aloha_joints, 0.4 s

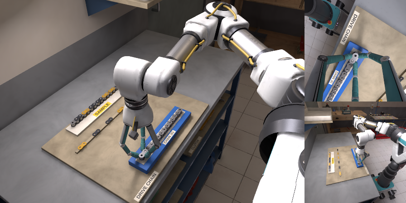R joints 103 43 -92 138 97 -89 97, 417 -82 56, -2 -1 -100, 100 -3 -2, 18, tips 0 -15 199, 13 8 199, -14 8 199. Torso joints 271. Base. Camera 104 314 694, 43 -63 -65, -84 -54 -3
[1.804, 0.744, -1.598, 2.414, 1.692, -1.550, 1.697, 0.10, 0.000, -0.015, 0.199, 0.013, 0.008, 0.199, -0.014, 0.008, 0.199, 0.271, 0.000, 0.000, 0.000]

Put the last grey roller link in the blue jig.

[1.794, 0.745, -1.606, 2.416, 1.675, -1.545, 1.699, 0.02, 0.000, -0.010, 0.197, 0.011, 0.004, 0.198, -0.012, 0.006, 0.199, 0.271, 0.000, 0.000, 0.000]
